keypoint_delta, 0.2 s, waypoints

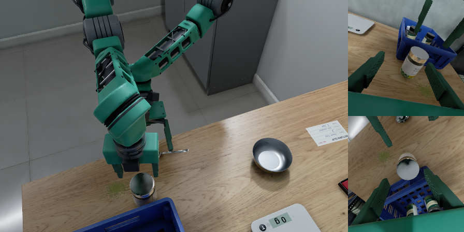R -95 609 298, 0 100 0, 100 0 2, 75. L -67 654 388, 22 24 -94, -96 -11 -25, 90. Base. Camera 781, -1 79 61, 100 1 0

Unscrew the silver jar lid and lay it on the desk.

R503501497501499498501499498 L485517491472510509479490480 B500500500
